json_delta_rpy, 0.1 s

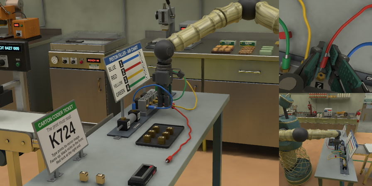R 771 -31 58, 1 0 -100, -13 99 -1, 13. Camera -44 1609 617, 48 -84 -27, -87 -49 -3

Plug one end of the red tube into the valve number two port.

{"arm": {"position": {"x": 3.9, "y": 2.0, "z": 0.0}, "grip": 0.00}}
